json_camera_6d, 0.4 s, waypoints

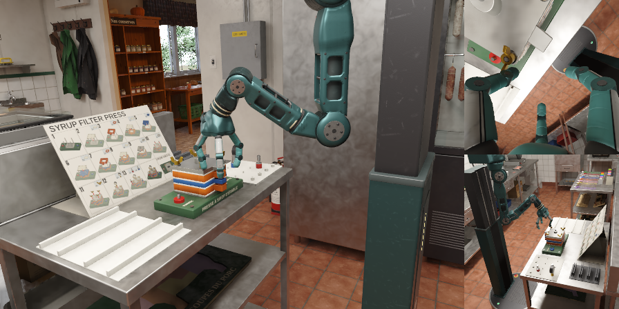R -34 33 1003, 4 96 28, 89 9 -45, 89, tips 0 -52 152, 46 27 153, -46 27 153. Base. Camera 435, -4 -96 -27
{"arm": {"position": [-0.034, 0.033, 1.003], "rotation": [0.452, -0.266, 0.852, 0.891, 0.086, -0.446], "gripper": 0.089, "thumb": [0.000, -0.052, 0.152], "index": [0.046, 0.027, 0.153], "middle": [-0.046, 0.027, 0.153]}, "base": [0.000, 0.000, 0.000]}

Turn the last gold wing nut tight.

{"arm": {"position": [-0.049, 0.025, 1.036], "rotation": [0.449, -0.265, 0.854, 0.892, 0.084, -0.443], "gripper": 0.090, "thumb": [0.000, -0.053, 0.152], "index": [0.046, 0.027, 0.153], "middle": [-0.047, 0.027, 0.153]}, "base": [0.000, 0.000, 0.001]}
